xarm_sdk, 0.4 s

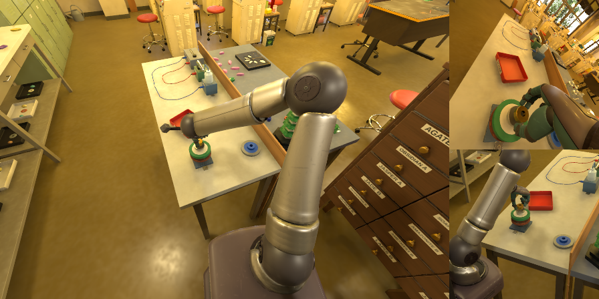R 542 187 131, 0 0 -100, 99 -13 0, 37, tips 15 20 125, 24 73 125, 6 72 126, -10 41 66, -21 39 60. Camera 17 144 733, 61 -8 -79, -13 -99 0
arm.set_servo_cartesian([541.7, 187.1, 131.1, 180.0, 0.0, 82.5])
arm.set_gripper_position(330)
arm.move_thumb(14.8, 20.0, 124.5)
arm.move_index(23.5, 72.6, 125.2)
arm.move_middle(6.4, 72.0, 125.6)
arm.move_ring(-9.8, 40.5, 65.9)
arm.move_little(-21.4, 38.9, 59.8)

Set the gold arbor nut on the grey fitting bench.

arm.set_servo_cartesian([541.6, 187.0, 131.1, 180.0, 0.1, 82.6])
arm.set_gripper_position(133)
arm.move_thumb(14.9, 25.3, 124.2)
arm.move_index(23.6, 65.6, 125.2)
arm.move_middle(6.4, 68.0, 125.0)
arm.move_ring(-9.8, 40.5, 65.5)
arm.move_little(-21.2, 39.0, 59.8)
